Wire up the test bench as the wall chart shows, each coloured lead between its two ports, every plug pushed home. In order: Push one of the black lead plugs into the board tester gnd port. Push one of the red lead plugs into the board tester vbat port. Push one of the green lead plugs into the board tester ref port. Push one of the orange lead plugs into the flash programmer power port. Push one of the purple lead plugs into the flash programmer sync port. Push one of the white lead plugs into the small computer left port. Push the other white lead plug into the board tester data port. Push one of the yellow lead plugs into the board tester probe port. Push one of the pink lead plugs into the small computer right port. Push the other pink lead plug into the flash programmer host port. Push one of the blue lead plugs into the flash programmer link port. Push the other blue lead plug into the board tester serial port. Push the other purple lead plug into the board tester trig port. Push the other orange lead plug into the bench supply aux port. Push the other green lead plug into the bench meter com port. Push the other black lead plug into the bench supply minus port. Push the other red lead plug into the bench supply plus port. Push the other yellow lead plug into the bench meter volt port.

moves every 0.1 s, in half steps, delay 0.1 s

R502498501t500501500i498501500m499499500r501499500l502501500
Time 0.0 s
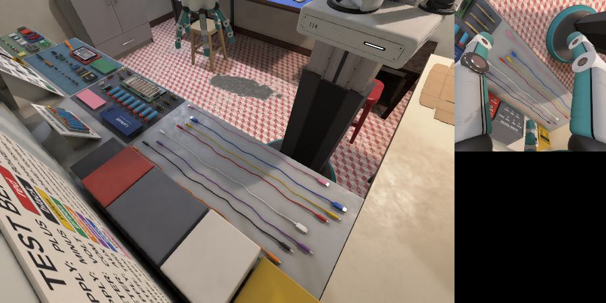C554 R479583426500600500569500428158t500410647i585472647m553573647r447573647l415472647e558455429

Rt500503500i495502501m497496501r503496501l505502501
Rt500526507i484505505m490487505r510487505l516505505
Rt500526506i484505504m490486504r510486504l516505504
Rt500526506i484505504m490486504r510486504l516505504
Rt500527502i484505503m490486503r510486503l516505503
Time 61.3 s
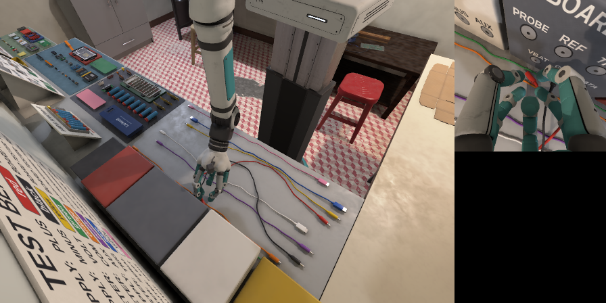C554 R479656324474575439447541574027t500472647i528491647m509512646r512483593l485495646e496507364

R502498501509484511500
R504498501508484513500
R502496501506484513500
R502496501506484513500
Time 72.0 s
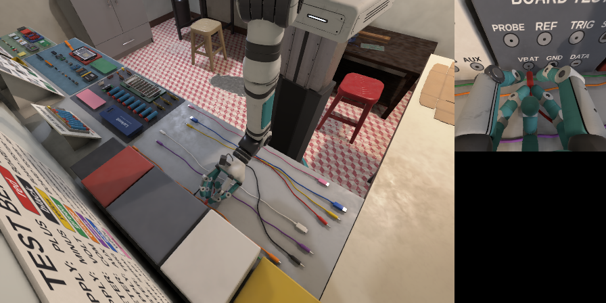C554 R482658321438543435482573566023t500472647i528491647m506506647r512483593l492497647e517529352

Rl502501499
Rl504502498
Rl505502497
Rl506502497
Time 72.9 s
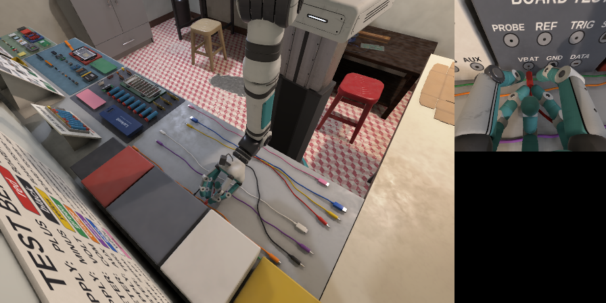C554 R482658321438543435482573566023t500472647i528491647m506506647r512483593l492497647e516529352

R496500499l504502498
R496498499l504502497
R495498496l505501497
R493496495m498498498l505501497
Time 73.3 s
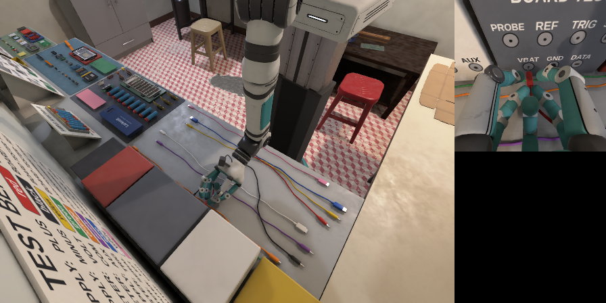C554 R481658321438543435482573566023t500472647i528491647m505507647r512483593l492498647e516530352

R495496496m498498498l507501496
R496498499m497498498
Rm495496497l507501496
Rm493496496l507501496
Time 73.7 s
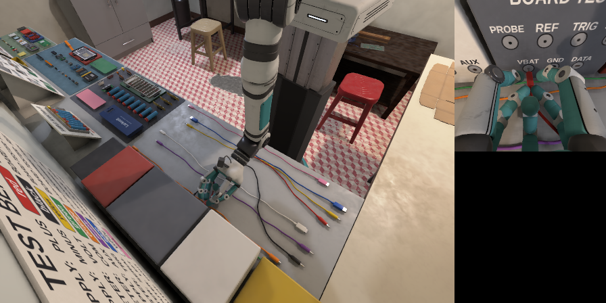C554 R480658320438543435482573566023t500472647i528491647m506506646r512483593l493498646e516530352

hold
Rm492496496
R498498499500498500500m492497496
R497498497500490500500
R495498496498484499500
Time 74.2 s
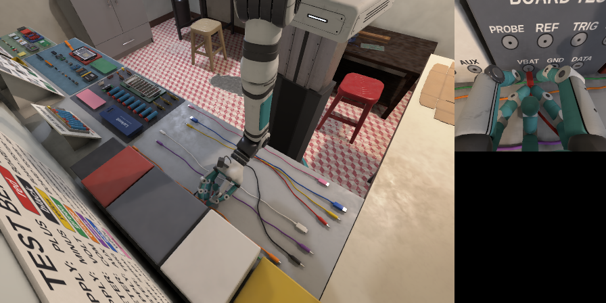C554 R480658320438543435481573566022t500472647i528491647m505506646r512483593l493498646e515530352

R492496493m499499499l502500499
R489494490m499498499l504500499
R490492486l506499498
R490494486l507499497
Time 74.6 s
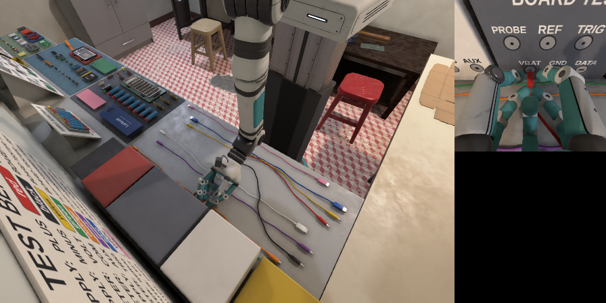C554 R479658319443544431477573565022t500472647i528491647m504507646r512483593l492499646e511529354

R489494483l508498496
R487492483l508497496
R485492482
R485496482m500498500l509497496
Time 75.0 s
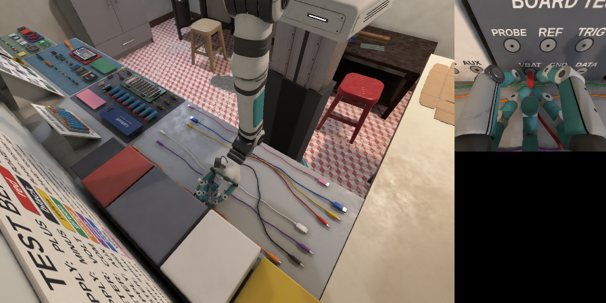C554 R479658318443544431478573565022t500472647i528491647m504507646r512483593l492498646e511529354

hold
R491498489
R496498494
R498500499
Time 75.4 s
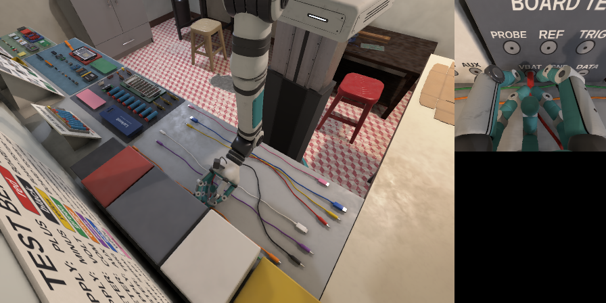C554 R479658318443544431478573565022t500472647i528491647m504506646r512483593l493497646e511529354

R503500503
R504500506
Rl506500497
Rm496501500
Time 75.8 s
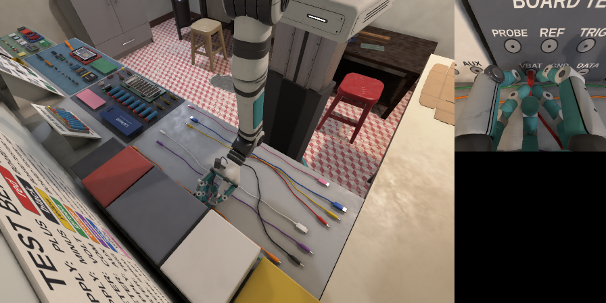C554 R479658318443543430477573564022t500472647i528491647m506505646r512483593l495495646e511529354

R501498504m497501500l506500497
Rm498500500
Rl506500497
Rm501502500l495503501
R501498504m502503501l495504501
hold
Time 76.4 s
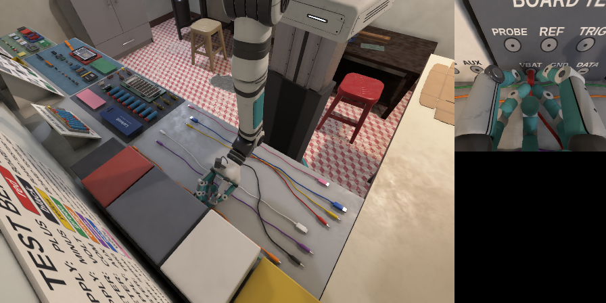C554 R479658318443543430477573564023t500472647i528491647m507506647r512483593l495494646e511530354

Rm500502500l496502501
Rm499502500l496501501
Rm499503500
Rm499502500
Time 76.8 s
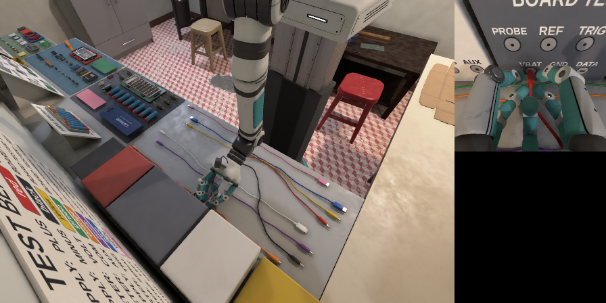C554 R479658319443543430477573564025t500472647i528491647m507509648r512483593l490496647e511530354

Rl499500500
Rm500500499
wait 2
Rt500504502l497499500
hold
Rl497499500
Rt500504501l497499500
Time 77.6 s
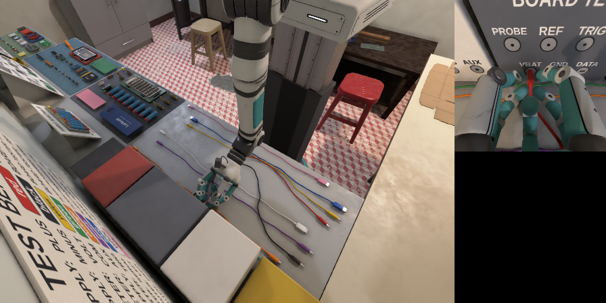C554 R479658319443543430477573564023t500475648i528491647m507510647r512483593l487496647e511530354

Rt500504501
Rt500504501
Rt500505500
Rt500506500
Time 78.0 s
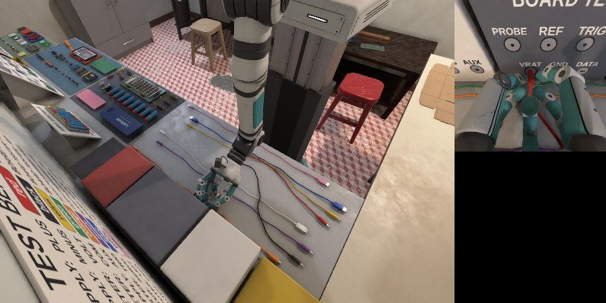C554 R479658318443543430477573564020t500479650i528491647m507510647r512483593l485495647e511530354

Rt500507499
Rt500508498
Rt500508497
Rt500507497
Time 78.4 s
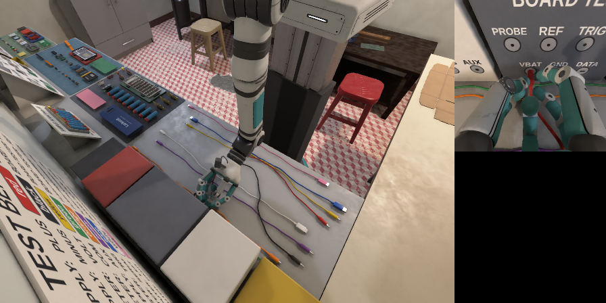C554 R479658318443543430477573564015t500487649i528491647m507510647r512483593l484495647e511530354

Rt500509495
Rt500510495
R501494504t500508495
R504490508t500506497
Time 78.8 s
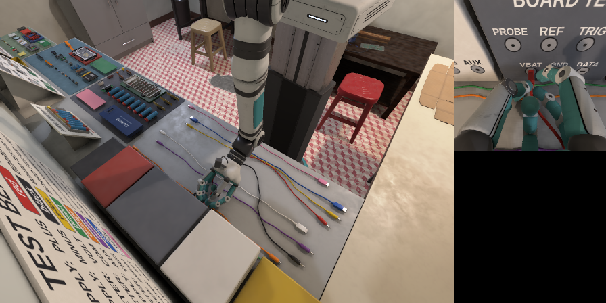C554 R479658318443543430477573564011t500493646i528491647m507510647r512483593l484495647e511530354

R509482516t500503498
R512474525502500501500t500498501
R513466536505502498500t500495503
R510460546507504492500
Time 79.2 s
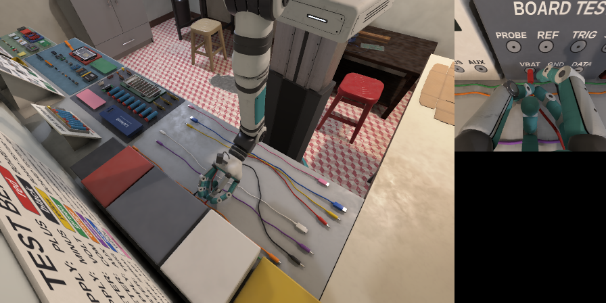C554 R481655321443544431477573565009t500497644i528491647m507510647r512483593l484495647e511526354

R504458561506508494500
R496462573506512496500t500498501
R479468578506518494500t500499500
R463476576508524490500
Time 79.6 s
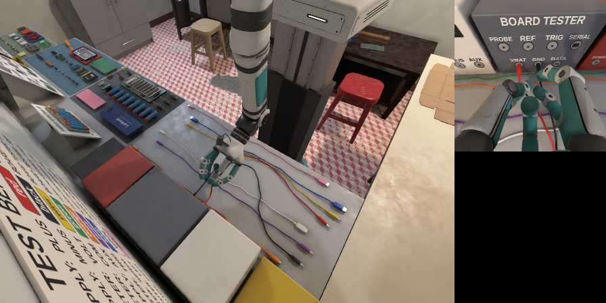C554 R482647334441550436484570569011t500493647i528491647m507510647r512483593l484495647e509516355

R447484573504528495500
R435492566499530502500
R421498557495530507500
R413504550497532508500
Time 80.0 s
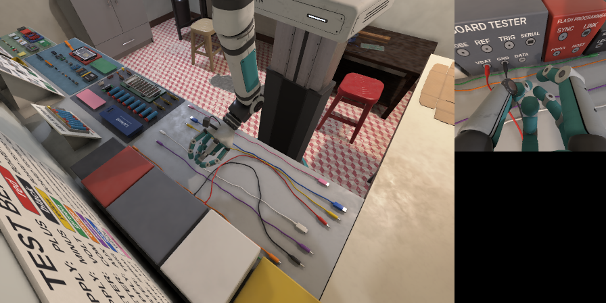C554 R471643349432553450500569573012t500492646i528491647m507510647r512483593l484495647e500511361

R408510544499532502500
R409514543501530498500
R413520542501528496500
R423528539502526494500
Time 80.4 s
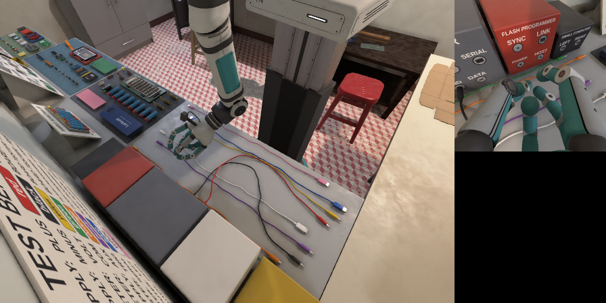C554 R451646359421552466515570570012t500492646i528491647m507510647r512483593l484495647e489513369

R436528533501522496500
R451526525501516498500
R468522519501510498500
R479514512501506498500
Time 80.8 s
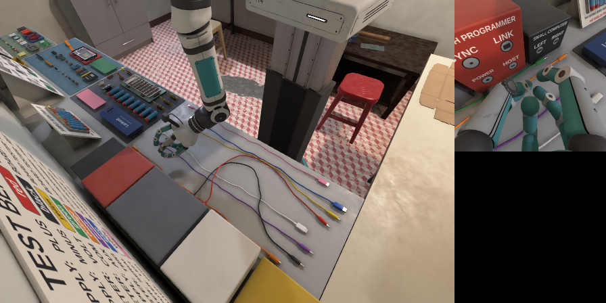C554 R436652366418554479528568567012t500492646i528491647m507510647r512483593l484495647e483516375

R490506509
R498500506
hold
hold
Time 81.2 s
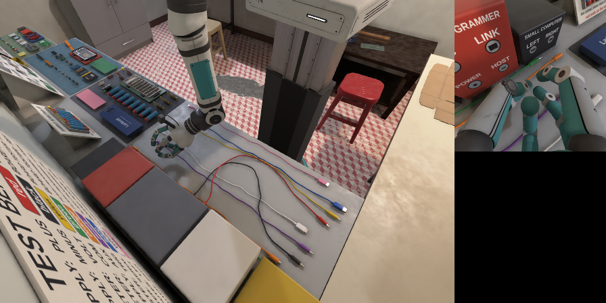C554 R433654368418555482530568567012t500492646i528491647m507510647r512483593l484495647e481518377

R486502497
R468508493500498500500
R451514489
R441516486500498500500
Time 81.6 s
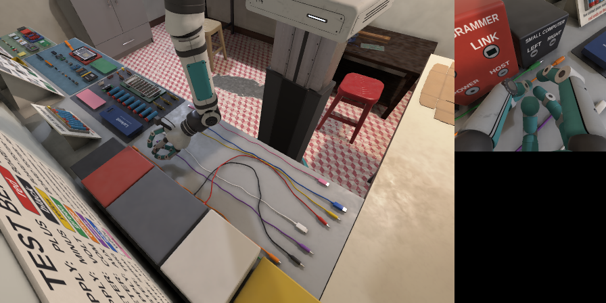C554 R429656366419555481530568567012t500492646i528491647m507510647r512483593l484495647e481519378

R448520484
R463522485
R481522489
R494520494
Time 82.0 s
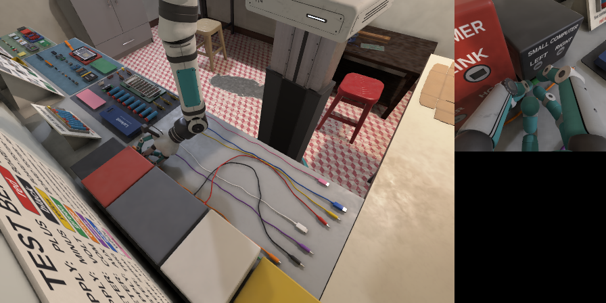C554 R419660362419555481530568567012t500492646i528491647m507510647r512483593l484495647e478524381

R502516501499504502500
R507512509500512500500
R512506515500522500500
R517502519500532500500
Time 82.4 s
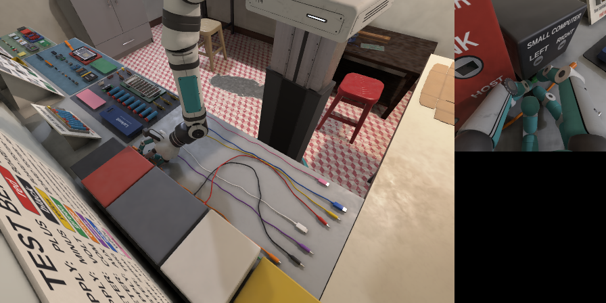C554 R419664363417554486533568565012t500492647i528491647m507510647r512483593l485492647e479528380

R518500517502538501500
R516500514502538501500
R511500510500538500500
R507500509500538500500
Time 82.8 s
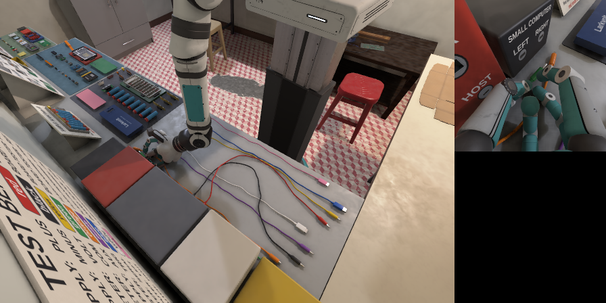C554 R422664366416554508549568555012t500492647i528491647m508509646r512483593l485492647e485529373

R506500506501538498500
R504500506501538498500
R504500506500532500500
R502500505500522500500
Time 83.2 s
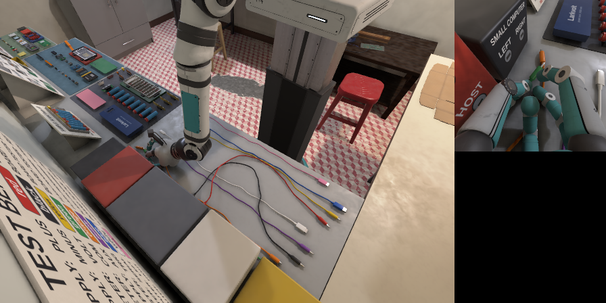C554 R423664368421554530562568539012t500492647i528491647m508509646r512483593l485492647e490531369

hold
R501500504501504498500
hold
hold
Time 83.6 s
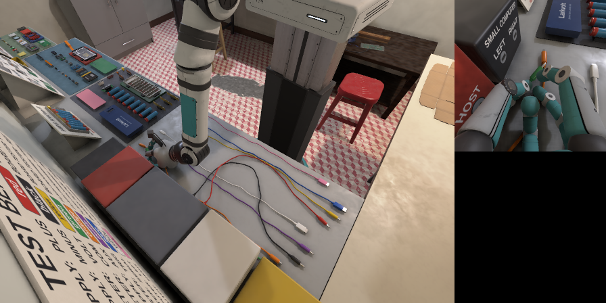C554 R424664368424554535565568534011t500492647i528491647m508509646r512483593l485492647e491532368

hold
Rt500495500l502504500
hold
Rt500495500l502504500
Rt500495500l503504499
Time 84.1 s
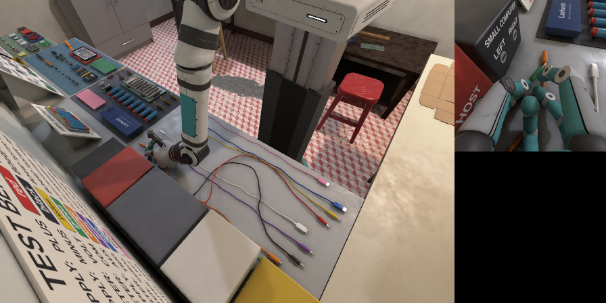C554 R424664368424555535565568534013t500489646i528491647m508509646r512483593l486492647e491532368

Rt500495500l502504499
Rt500495500
Rt500494500
Rt500494500
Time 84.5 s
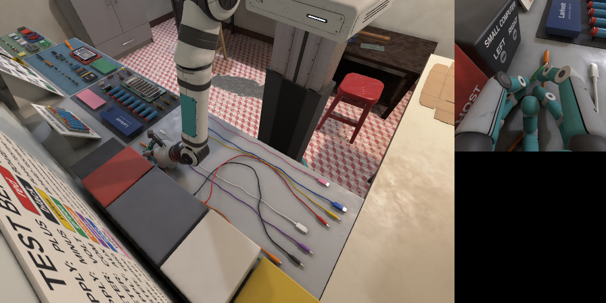C554 R424664368424555536565568535017t500483646i528491647m508509646r512483593l488493647e491532368

Rt500494500
Rt500494500
Rt500494501
hold
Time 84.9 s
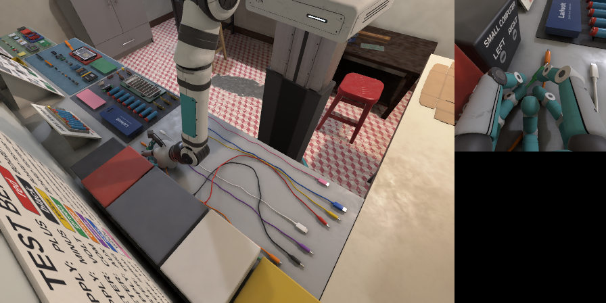C554 R424664368424555535565568535022t500476646i528491647m507509646r512483593l489494647e491532368

Rt500497500
R501492504
R501482504
R497470501500502500500
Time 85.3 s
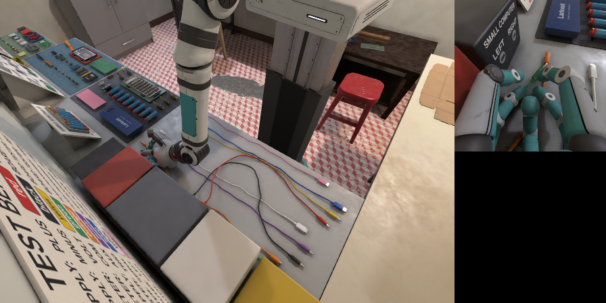C554 R424663368424555536565568535025t500471646i528491647m507509646r512483593l488495647e491531368

R496462499500506500500
R498464499500510500500
R496468499499512502500
R498480499500510500500
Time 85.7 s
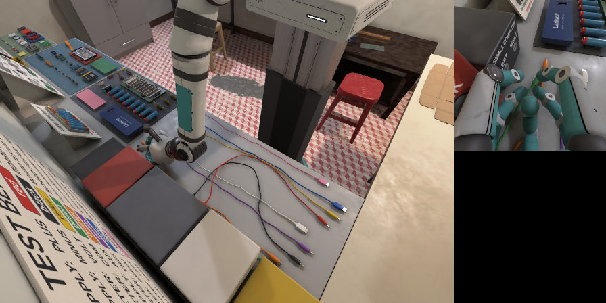C554 R423656368426555539567568531025t500471646i528491647m507509646r512483593l488496647e491525367

R496488499500508500500
R499496502500506500500
hold
hold
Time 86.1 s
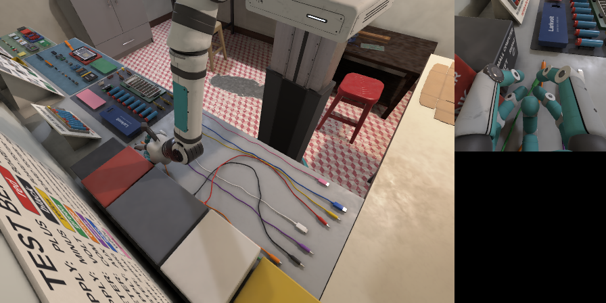C554 R423654368428555543568568528025t500471646i528491647m507509646r512483593l488496647e491524367

R499498502
hold
hold
R499498504
hold
hold
R499498502
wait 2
R497512501500504500500
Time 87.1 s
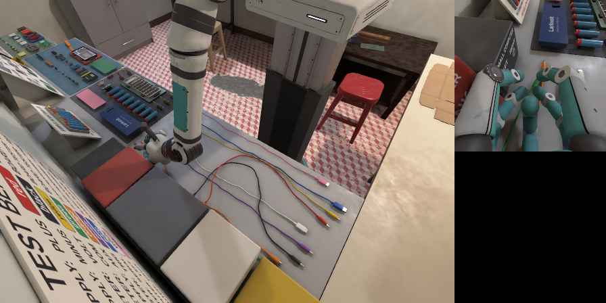C554 R423654368428555543568568528025t500471646i528491647m507509646r512483593l488496647e491524367

R496528501500506500500
R495538502500506500500
R494538506500506500500
R493530508
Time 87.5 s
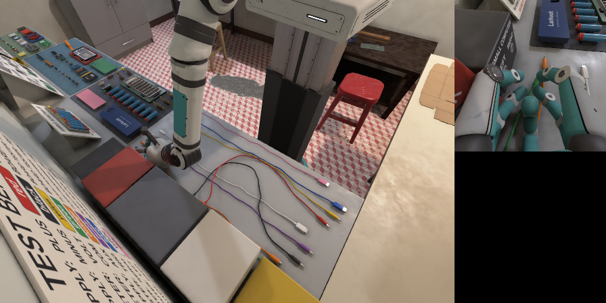C554 R422659368430554546569568525025t500471646i528491647m507509646r512483593l488496647e491530368

R495518509
R497510508
R498506506
hold
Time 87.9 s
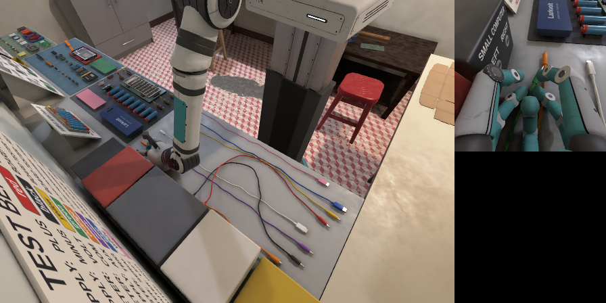C554 R421664369430554547569568525025t500471646i528491647m507509646r512483593l489496646e491536369

Rl499501501
Rl499503501
Rl498504501
Rm497498500l502505500
hold
Rl502506500
